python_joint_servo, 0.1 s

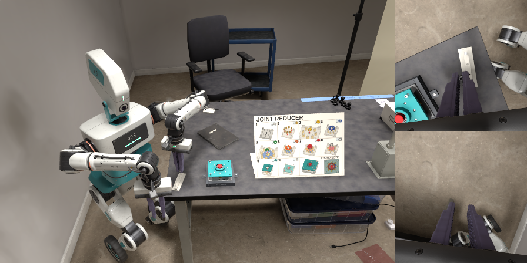R joints 127 21 -122 60 128 -94 74, 555 -195 120, 0 0 -100, -69 -73 0, 25. L joints 116 19 -89 90 114 -99 8, 426 48 102, 0 0 -100, -90 -43 0, 7. Torso joints 210. Base. Camera 1173 -584 990, -57 59 -57, 74 67 -6
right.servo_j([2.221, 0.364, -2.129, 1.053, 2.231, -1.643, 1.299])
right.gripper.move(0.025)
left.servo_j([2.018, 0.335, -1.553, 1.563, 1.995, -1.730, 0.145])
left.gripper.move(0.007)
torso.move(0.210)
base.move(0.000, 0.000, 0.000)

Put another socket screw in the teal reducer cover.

left.servo_j([1.994, 0.375, -1.562, 1.452, 1.947, -1.775, -0.003])
left.gripper.move(0.000)
